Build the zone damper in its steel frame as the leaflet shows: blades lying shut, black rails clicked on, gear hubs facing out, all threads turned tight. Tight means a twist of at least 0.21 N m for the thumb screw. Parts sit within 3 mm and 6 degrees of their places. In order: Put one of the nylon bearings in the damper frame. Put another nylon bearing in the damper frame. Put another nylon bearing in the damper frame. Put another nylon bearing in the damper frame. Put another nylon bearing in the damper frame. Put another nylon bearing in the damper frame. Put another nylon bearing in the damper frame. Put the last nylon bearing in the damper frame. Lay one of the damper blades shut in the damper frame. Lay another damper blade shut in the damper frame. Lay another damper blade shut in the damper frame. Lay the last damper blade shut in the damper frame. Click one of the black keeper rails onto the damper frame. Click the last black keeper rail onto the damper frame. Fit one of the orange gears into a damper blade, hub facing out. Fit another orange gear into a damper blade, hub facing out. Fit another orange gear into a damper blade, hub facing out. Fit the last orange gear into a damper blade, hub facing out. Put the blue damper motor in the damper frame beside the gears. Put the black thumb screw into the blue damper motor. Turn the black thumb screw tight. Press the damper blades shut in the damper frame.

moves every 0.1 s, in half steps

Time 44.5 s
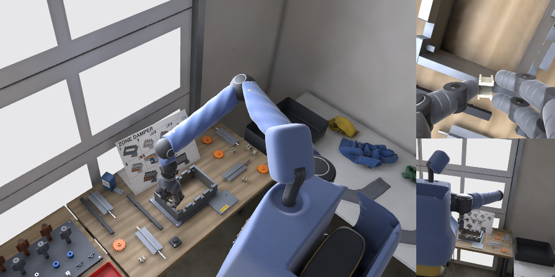C546 R474905539501600500590499456016t500481676i515520678m485518678e551777600

Rt500505500i500496500m500495500
R503494497t500501500i500501500m500499500
R515480493500508500500t500505498i500497499m500496498
R532468488500516500500t500509496i500494498m500493497
R552472483500526500500t500512495i500491497m500490496
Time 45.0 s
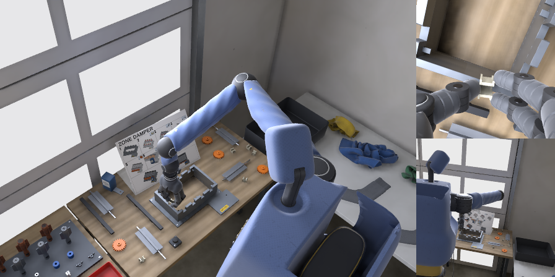C546 R477902538501600500587499451013t500483677i515519678m485517678e554776601

R563486480500534500500
R563500480500534500500
R552510483500528500500i500492497
R534516487499518498500
R516516492499510498500e510506502
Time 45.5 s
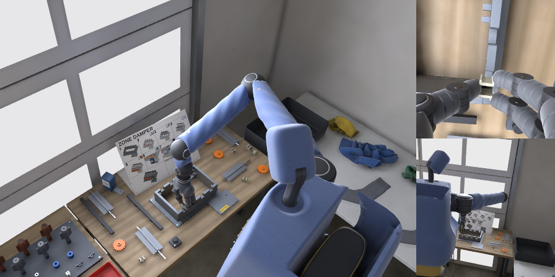C546 R491903535500600500572500431012t500483676i515518677m485517678e563779603

R506508493e502504499
Re504504500
hold
hold
R502500499501492502500
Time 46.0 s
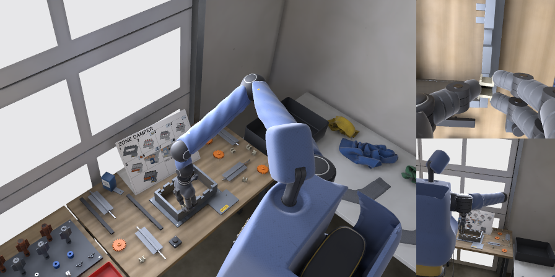C546 R492904534501600500571499430012t500483676i515518677m485517678e563779603

R503502501502488504500
R502504499502490504500
R501506497
R499514498
R499520498
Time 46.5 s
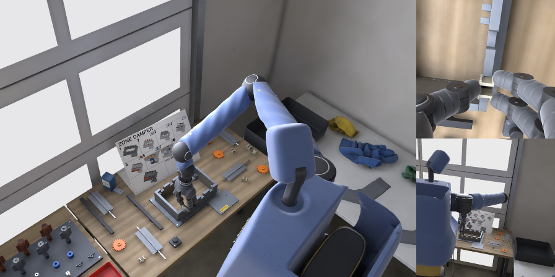C546 R492906535499600500575501434012t500483676i515518677m485517678e564781603

R501524497
R501522497
R501514497503500501500
hold
hold
